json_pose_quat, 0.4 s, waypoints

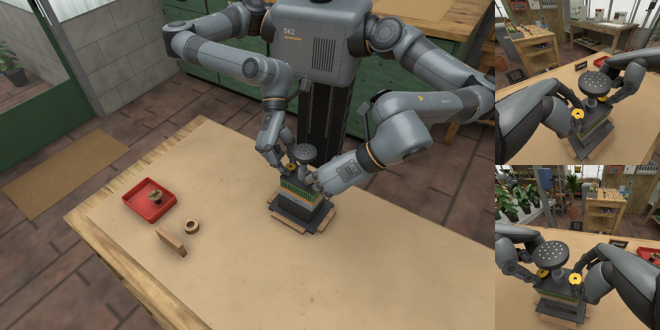R 545 117 1014, 6 55 -83, 96 -27 -11, 5, tips 13 32 122, 25 64 125, 6 44 66, -13 41 58. L 559 194 1013, -33 -43 -84, -88 47 10, 6, tips 16 -31 123, 25 -62 124, 6 -45 63, -14 -43 56. Base. Camera 1035 326 1575, -58 -39 -72, -48 87 -8
{"right": {"position": [0.545, 0.117, 1.014], "rotation": [0.212, -0.772, -0.567, -0.195], "gripper": 0.005, "thumb": [0.013, 0.032, 0.122], "index": [0.025, 0.064, 0.125], "middle": [0.006, 0.044, 0.066], "ring": [-0.013, 0.041, 0.058]}, "left": {"position": [0.559, 0.194, 1.013], "rotation": [0.266, 0.503, -0.816, 0.102], "gripper": 0.006, "thumb": [0.016, -0.031, 0.123], "index": [0.025, -0.062, 0.124], "middle": [0.006, -0.045, 0.063], "ring": [-0.014, -0.043, 0.056]}, "base": [0.000, 0.000, 0.000]}

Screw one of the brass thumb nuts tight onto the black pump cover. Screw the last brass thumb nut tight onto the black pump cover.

{"right": {"position": [0.545, 0.117, 1.015], "rotation": [0.214, -0.767, -0.573, -0.194], "gripper": 0.004, "thumb": [0.013, 0.031, 0.122], "middle": [0.006, 0.044, 0.064]}, "left": {"position": [0.560, 0.194, 1.013], "rotation": [0.265, 0.503, -0.816, 0.101], "gripper": 0.000, "ring": [-0.013, -0.042, 0.056]}}
